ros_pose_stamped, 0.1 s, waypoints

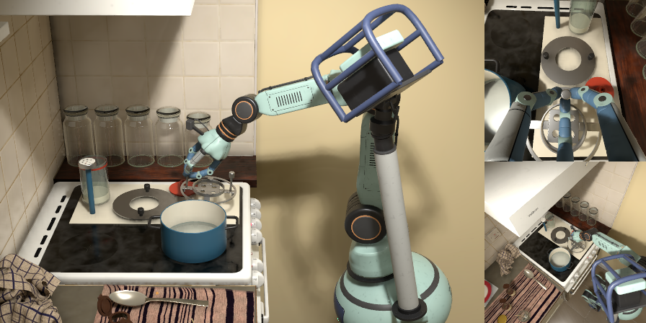R 467 -63 1023, 65 -2 -76, -38 -88 -30, 9, tips 0 -13 146, 11 9 146, -8 5 146. Base. Camera 330 1654 1898, -1 -90 -44, -100 0 0
pose: {position: {x: 0.4674, y: -0.0631, z: 1.0229}, orientation: {x: -0.908, y: 0.238, z: -0.335, w: 0.076}}
gripper: {position: 0.0089}
thumb: {thumb_x: 0.0000, thumb_y: -0.0133, thumb_z: 0.1461}
index: {index_x: 0.0114, index_y: 0.0091, index_z: 0.1463}
middle: {middle_x: -0.0083, middle_y: 0.0045, middle_z: 0.1456}
base: {forward: 0.0000, left: 0.0000, turn_left: 0.000}

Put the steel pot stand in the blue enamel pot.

pose: {position: {x: 0.4687, y: -0.0561, z: 1.0457}, orientation: {x: -0.914, y: 0.238, z: -0.322, w: 0.068}}
gripper: {position: 0.0060}
thumb: {thumb_x: 0.0000, thumb_y: 0.0066, thumb_z: 0.1351}
index: {index_x: -0.0116, index_y: -0.0098, index_z: 0.1283}
middle: {middle_x: 0.0125, middle_y: -0.0074, middle_z: 0.1297}
base: {forward: 0.0001, left: -0.0001, turn_left: 0.000}
